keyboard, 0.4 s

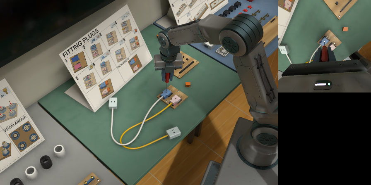R 94 1051 978, 0 100 1, 100 0 8, 20. Base. Camera 1932, -2 76 65, 100 2 0

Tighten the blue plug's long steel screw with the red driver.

> d1 w1 q51 x6
